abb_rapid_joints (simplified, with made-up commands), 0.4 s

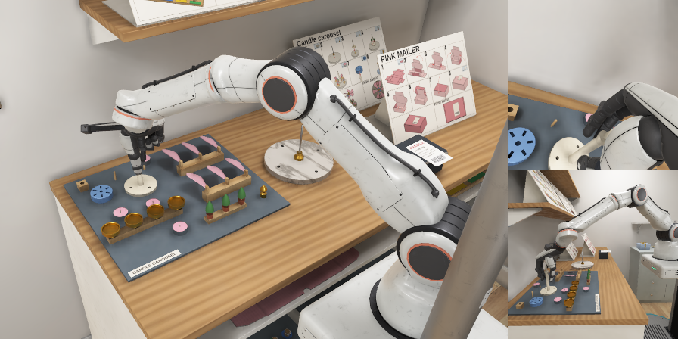R joints -22 50 71 -61 47 68, 827 202 96, 6 -3 -100, 90 -44 7, 30, tips 21 41 176, 33 92 178, 9 92 178, -14 57 94, -31 55 85. Torso joints 585. Base. Camera -215 617 898, 63 -49 -60, -59 -80 4
MoveAbsJ [-21.8,49.7,70.9,-60.9,47.0,68.5], v10, fine, tool0;
g_MoveTo 29.7;
Set_thumb [21.4,41.0,176.4];
Set_index [33.5,92.0,178.2];
Set_middle [8.8,92.0,177.6];
Set_ring [-13.8,57.1,93.9];
Set_little [-30.5,55.5,84.7];
Set_torso [584.6];
Set_base [0.0,0.0,0.0];

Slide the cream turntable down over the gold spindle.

MoveAbsJ [-21.6,50.4,70.9,-60.6,46.1,69.1], v30, fine, tool0;
g_MoveTo 29.9;
Set_thumb [21.2,40.1,176.7];
Set_middle [8.8,92.0,176.9];
Set_ring [-14.6,57.1,93.7];
Set_little [-30.0,55.7,85.1];
